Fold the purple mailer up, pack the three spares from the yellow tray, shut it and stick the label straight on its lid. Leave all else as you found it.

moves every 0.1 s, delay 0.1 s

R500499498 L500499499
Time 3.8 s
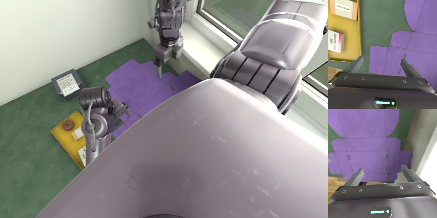C565 R506620349500600500566500575110e574524333 L452645295500600500566500575110e455620209 E451565

hold
R501499499 L498498503502501502500
L495496510505503505500
L491494517507506508500
L489492524510508511500
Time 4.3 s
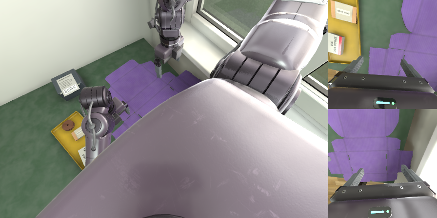C565 R507620349500600500566500575110e574524334 L451644297497600503568500574110e453620210 E451565

L489488531513510513500
R500499498 L489484536515512515500
L491482540517515517500
L495480543518518517500
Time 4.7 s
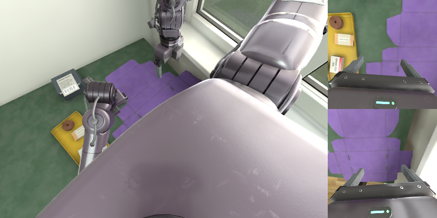C565 R507620349500600500566500575110e574524333 L447639311479595523578502563110e444617214 E451565

L500479543517521516500
L505481540516524516500e467481513
L509486535514527515500e462475512
L511494528511529513500e462471511
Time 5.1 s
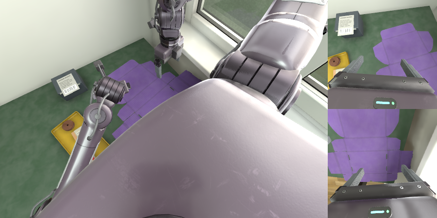C565 R506620349500600500566500575110e574524333 L446631330469578554592511537110e430610219 E451565

L511502519507529512500e463468509
L507510508501529510500e464465508
L499518497496527508500e466462507
L488526486491524507500e468460504
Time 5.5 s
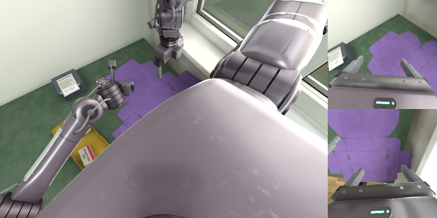C565 R507620349500600500566500575110e574524333 L451632340484567572596527496110e413596224 E451565

L476529475486521505500e471458502
L465527466482517504500e474456500
L456523458480511503500e478456498
L449517453478506501500e482458497
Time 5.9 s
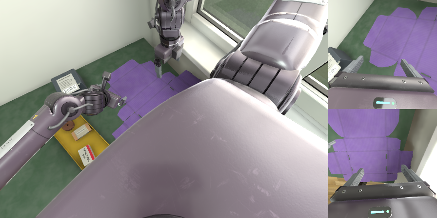C565 R507620348500600500566500575110e574524333 L441644330500579561587531461110e400577224 E451565

L445510450477502500500e485460495
L446503448479498500500e488461494
L448496449480494500500e491463494
L454490452482492499500e494469495
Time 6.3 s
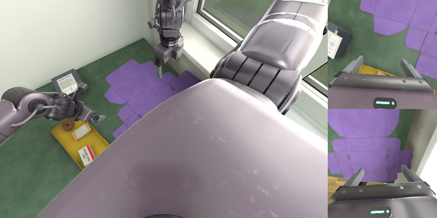C565 R507620348500600500566500575110e574524333 L418649310501595532585517449110e392559220 E451565

L461487456484492499500e496474494
L468486461487492499500e497477494
L475487468490492499500e499481496
L482489476492494499500e499487497
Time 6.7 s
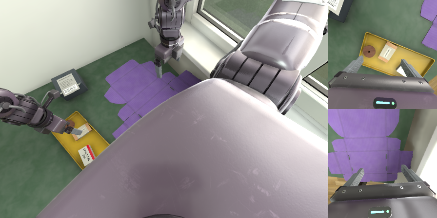C565 R507620349500600500566500575110e574524333 L399644291499600509591504458110e390547216 E451565

L488492484494496500500e500494500
L494495491497497500500e501497502
hold
hold
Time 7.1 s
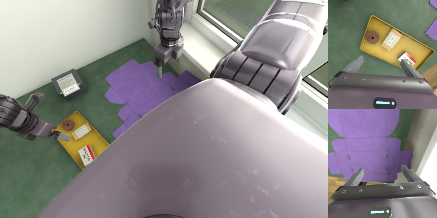C565 R507620349500600500566500575110e574524333 L393641284500600500594500465110e389543215 E451565

hold
hold
L501500498
L501499497
hold
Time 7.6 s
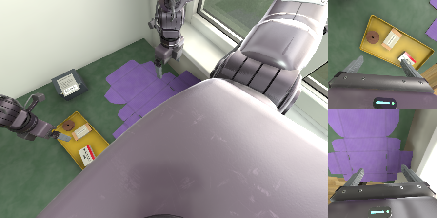C565 R507620349500600500566500575110e574524333 L393641283500600500594500465110e389543215 E451565

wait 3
R501499499
R501500500500501501500
R501501500499502502500
R502503500498503502500
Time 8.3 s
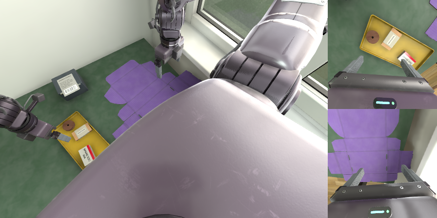C565 R507621349499600500567501575110e575525333 L393641283500600500594500465110e389543215 E451565

R502505501498504503500
R501506501497504504500e508516499
R499507500496504505500e507521500
R497510499495504505500e507521501
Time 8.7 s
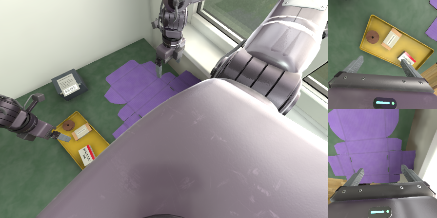C565 R507623350494600496570507571110e578529333 L393641283500600500594500465110e389543215 E451565

R495512497495504506500e505525501
R492514495494504506500e504529502
R488515493494502507500e503532502
R484517490493501507500
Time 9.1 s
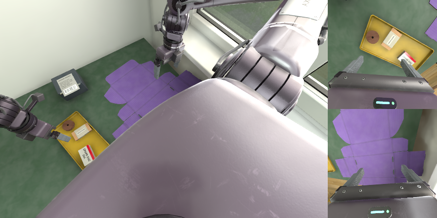C565 R504628350485598488573519565110e581539333 L393640283500600500594500465110e389543215 E451565

R478517487493500507500
R475518484493498506500e488536508
R470517482493496506500e482535509
R464515480493494507500e476533511
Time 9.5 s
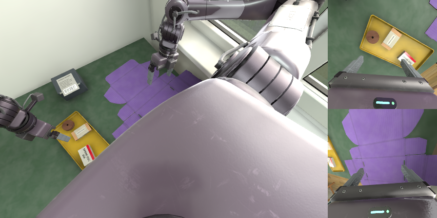C565 R495636345476594477571533562110e579553334 L393640283500600500594500465110e389543214 E451565

R463515477494492506500e472530511
R461512477496491505500e467525512
R461510476497489503500e463519513
R462508477499487502500e459514513
